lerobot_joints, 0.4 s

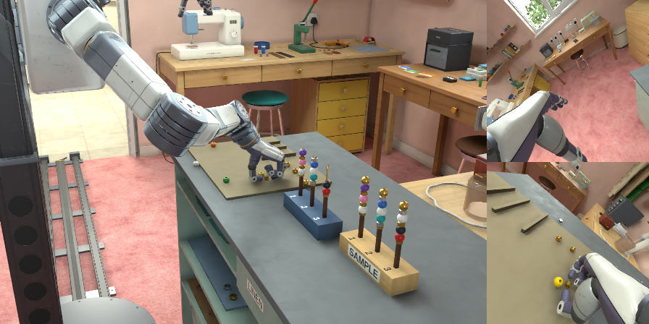R joints 38 54 -69 109 20 -60 68, 511 -238 4, 0 0 -100, 100 -2 0, 13, tips 18 28 106, 18 67 108, 7 44 74, -10 40 66, -22 39 60. L joints 79 74 -51 117 69 -96 52, 500 375 385, 0 0 -100, -96 -29 0, 96, tips 15 12 123, 21 -106 124, 4 -106 125, -13 -107 122, -28 -104 102. Torso joints 761. Base. Camera -22 -1452 591, 33 87 -37, 93 -36 0
{"right_j1.pos": 37.9, "right_j2.pos": 54.2, "right_j3.pos": -69.2, "right_j4.pos": 109.3, "right_j5.pos": 20.3, "right_j6.pos": -59.6, "right_j7.pos": 67.6, "right_grip.pos": 13, "right_thumb_x.pos": 17.7, "right_thumb_y.pos": 27.5, "right_thumb_z.pos": 106.3, "right_index_x.pos": 17.6, "right_index_y.pos": 66.7, "right_index_z.pos": 107.9, "right_middle_x.pos": 6.5, "right_middle_y.pos": 43.9, "right_middle_z.pos": 73.8, "right_ring_x.pos": -9.6, "right_ring_y.pos": 39.9, "right_ring_z.pos": 65.8, "right_little_x.pos": -21.6, "right_little_y.pos": 39.0, "right_little_z.pos": 59.6, "left_j1.pos": 79.4, "left_j2.pos": 73.6, "left_j3.pos": -51.3, "left_j4.pos": 117.1, "left_j5.pos": 68.9, "left_j6.pos": -96.0, "left_j7.pos": 52.4, "left_grip.pos": 100, "left_thumb_x.pos": 15.0, "left_thumb_y.pos": 12.0, "left_thumb_z.pos": 123.1, "left_index_x.pos": 21.1, "left_index_y.pos": -105.7, "left_index_z.pos": 124.2, "left_middle_x.pos": 4.0, "left_middle_y.pos": -106.2, "left_middle_z.pos": 125.3, "left_ring_x.pos": -12.6, "left_ring_y.pos": -106.9, "left_ring_z.pos": 121.5, "left_little_x.pos": -28.2, "left_little_y.pos": -104.4, "left_little_z.pos": 102.2, "t1.pos": 760.9, "forward.pos": 0.0, "left.pos": 0.0, "turn_left.pos": 0.0}

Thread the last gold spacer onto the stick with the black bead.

{"right_j1.pos": 37.9, "right_j2.pos": 54.2, "right_j3.pos": -69.2, "right_j4.pos": 109.3, "right_j5.pos": 20.3, "right_j6.pos": -59.7, "right_j7.pos": 67.6, "right_grip.pos": 4, "right_thumb_x.pos": 17.7, "right_thumb_y.pos": 32.5, "right_thumb_z.pos": 106.3, "right_index_x.pos": 18.8, "right_index_y.pos": 57.7, "right_index_z.pos": 108.0, "right_middle_x.pos": 6.5, "right_middle_y.pos": 43.9, "right_middle_z.pos": 73.9, "right_ring_x.pos": -9.6, "right_ring_y.pos": 39.9, "right_ring_z.pos": 65.9, "right_little_x.pos": -21.5, "right_little_y.pos": 39.1, "right_little_z.pos": 59.7, "left_j1.pos": 79.4, "left_j2.pos": 73.6, "left_j3.pos": -51.3, "left_j4.pos": 117.1, "left_j5.pos": 68.9, "left_j6.pos": -96.0, "left_j7.pos": 52.4, "left_grip.pos": 100, "left_thumb_x.pos": 15.0, "left_thumb_y.pos": 12.0, "left_thumb_z.pos": 123.1, "left_index_x.pos": 21.1, "left_index_y.pos": -105.6, "left_index_z.pos": 124.2, "left_middle_x.pos": 4.0, "left_middle_y.pos": -106.2, "left_middle_z.pos": 125.3, "left_ring_x.pos": -12.6, "left_ring_y.pos": -106.9, "left_ring_z.pos": 121.5, "left_little_x.pos": -28.2, "left_little_y.pos": -104.4, "left_little_z.pos": 102.2, "t1.pos": 760.9, "forward.pos": 0.0, "left.pos": 0.2, "turn_left.pos": 0.0}
